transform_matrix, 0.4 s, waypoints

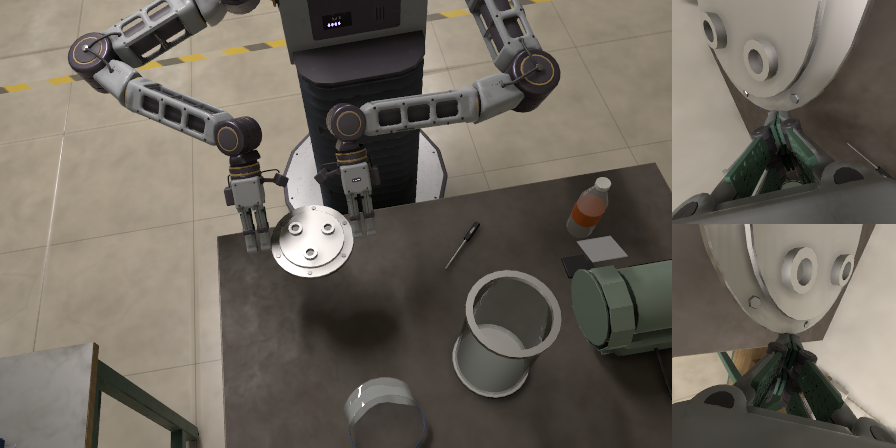R 576 -296 254, 69 -2 -72, 72 1 69, 0. L 579 -70 246, 67 1 -74, -74 0 -67, 0. Camera 1191 -125 1294, -52 0 -86, 14 99 -9
right matrix: 0.005 0.724 0.690 0.576 1.000 0.011 -0.019 -0.296 -0.021 0.690 -0.724 0.254; gripper: 0.000
left matrix: 0.008 -0.742 0.671 0.579 -1.000 0.000 0.011 -0.070 -0.008 -0.671 -0.742 0.246; gripper: 0.000

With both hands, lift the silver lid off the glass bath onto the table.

right matrix: -0.033 0.722 0.691 0.543 0.999 0.012 0.036 -0.317 0.018 0.691 -0.722 0.170
left matrix: -0.038 -0.745 0.666 0.543 -0.999 0.009 -0.046 -0.128 0.028 -0.667 -0.745 0.164
